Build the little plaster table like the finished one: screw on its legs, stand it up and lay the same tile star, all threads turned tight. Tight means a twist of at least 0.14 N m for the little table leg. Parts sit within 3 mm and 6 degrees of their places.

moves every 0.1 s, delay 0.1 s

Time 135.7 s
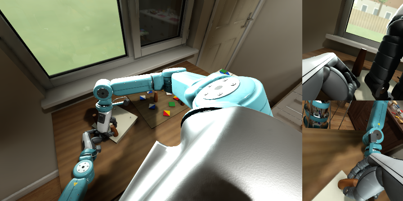C547 R454631326515596525451529418019t514530624i521564625m504564625e525574349 L434644333537546581586516452000t521456580i519460621m506457574e440602215 E443547

R498501502500556500500
R498501502500556500500
R499501502500557500500 Li501505497
R499501502500557500500
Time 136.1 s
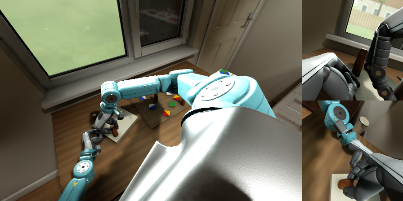C547 R454631326528596506407529479019t515530624i521564625m504564625e531576348 L434644333537546581586516452000t521456580i519460621m506457574e440602215 E443547

R500501502500557500500
R500501502500557499500e492514491 Li501506497
R500501502499557499500
R501501502499557499500
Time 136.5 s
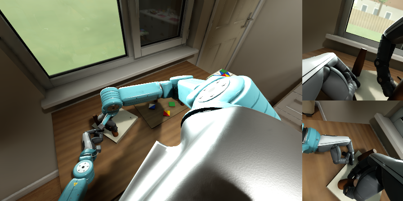C547 R453631326523596484421529554019t514530624i521564625m504564625e531581345 L434644333537546581586516452000t521456580i519460621m506457574e440602215 E443547

R501501501500553500500t502509498i500495499m500497499
R501501501500543499500t500501500i500499500m500499500
R501501500500529499500t500499500i500501500m500501500
R500501500500514499500t501499500i500502500m500502500
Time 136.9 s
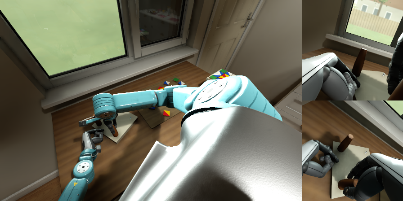C547 R453631327505596472478529593020t514529624i521564625m504565625e525589339 L434644333537546581586516452000t521456580i519461621m506457574e440602215 E443547

Rt501498500i500503500m500503500
Rt501498500i500503500m500503500
Rt501494500i500506500m500505500
Ri500504500
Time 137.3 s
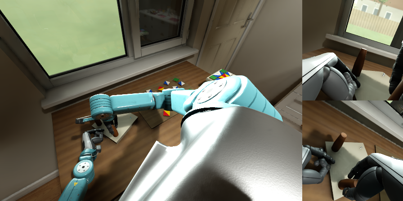C547 R453631327502596471490529595025t514527624i521567625m504568625e524590337 L434644333537546581586516452000t521456580i519461621m506457574e440602215 E443547

hold
hold
R500500501500491500500
R500500501499479500500i500501500e509489511 Li501505498
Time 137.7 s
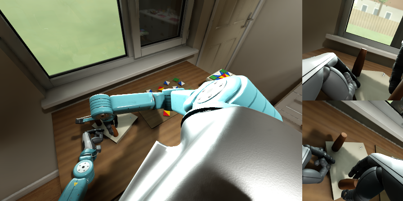C547 R453631327503596471490529595034t515522624i521571625m504572625e524590337 L434644333537546581586516452000t521456580i519461621m506457574e441602215 E443547

R500501501499464500500
R499501500500452500500
R499500499500445500500 Li502505497
R499500498500444500500
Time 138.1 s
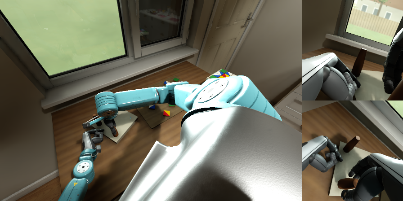C547 R454631327516596476447529580035t515522624i521572625m504572625e529584343 L434644333537546581586516452000t521456580i519461621m506457574e440602215 E443547

R499500498499444500500 Li501504498
R500501498499443500500 Li500502499
R500500499500443500500
R501501499500443500500
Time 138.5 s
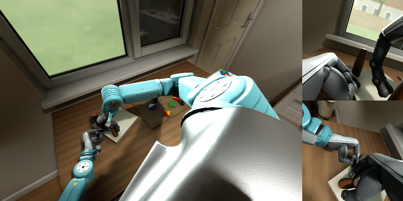C547 R454631326529596495406530516035t515522624i521572625m504572625e532578347 L434644333537546581586516452000t521456580i519461621m506457574e440602215 E443547

R501500499499443500500 Li500501499
R501500499499443500500
R502500499500443500500 Li499501499
R502501500500443500500
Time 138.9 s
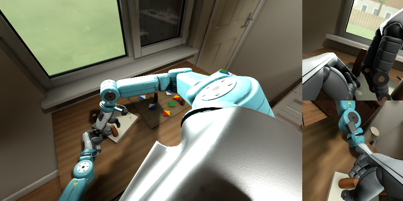C547 R454631326524596518424529442035t515522624i521572625m504572625e529574349 L434644333537546581586516452000t521456580i519460621m506457574e440602215 E443547

R502501500500443500500
R502501501499444500500
R502501501500443500500e478494499 Li500502499
R502500502500443500500t500501500m500499500
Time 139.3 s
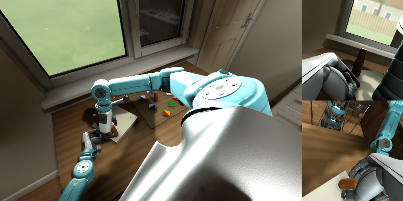C547 R455631327503596529491529405035t515522624i521572625m504572625e521573348 L434644333537546581586516452000t521456580i519460621m506457574e440602215 E443547

R502500503500443500500t500507500i500495500m500493500
R501501503500444500500t500511500i500489500m500489500
R500500503500451500500m500495500 Li500503499
R500500503500461500500t500504500i500496500m501500500
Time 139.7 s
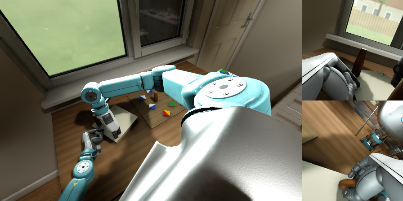C547 R455631327480596522563529429023t515528624i521567625m504566626e513571348 L434644333537546581586516452000t521456580i519460621m506457574e440602215 E443547

R500501502500476500500t500503499m501497499
R500501501t501509497i500495498m501494498
R499501500500507500500t501512496i499493498m500493498 Li500502499
R499501500500521500500t500512496 Li500501499
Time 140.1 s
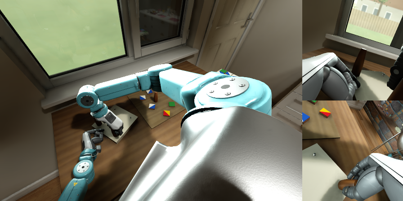C547 R455631327474596513586529457020t516529625i521564625m504565626e510570347 L434644333537546581586516451000t521456580i519461621m506457574e440602215 E443547

R499501499500536500500t500513496m500493498 L502510496
R498501499500549500500i500493498 Li499501499
R497501499500555500500e516502503
R497501499501557500500t500514496
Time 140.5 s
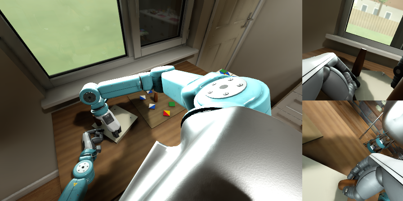C547 R455631327483596523557529423019t516530624i521563625m504565626e513572347 L434644333537546581586516451000t521456580i519459621m506457574e440602215 E443547

R497501500501557500500t501515495i500492497m501492497 Li500502499
R496501501501557501500t501517495i499490497m501491497 Li500503499
R496501502500557501500i499491497
R497501503500557500500
